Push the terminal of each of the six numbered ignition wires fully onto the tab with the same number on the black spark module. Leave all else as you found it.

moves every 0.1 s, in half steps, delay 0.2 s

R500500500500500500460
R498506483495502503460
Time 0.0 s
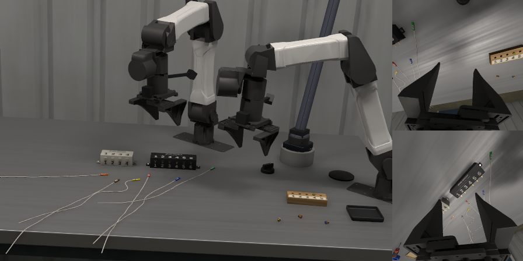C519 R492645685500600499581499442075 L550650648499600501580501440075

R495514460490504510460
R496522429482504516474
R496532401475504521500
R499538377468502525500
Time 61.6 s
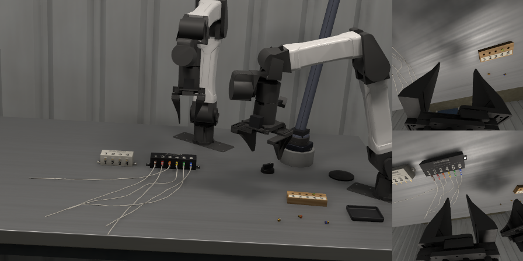C519 R506640672499595469600502501037 L558649642499600501580501440075

hold
hold
hold
hold
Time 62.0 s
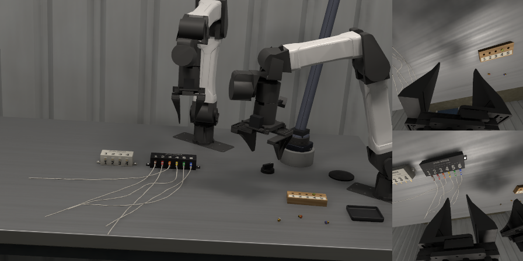C519 R506640672499595469600502501037 L558649642499600501580501440075

done
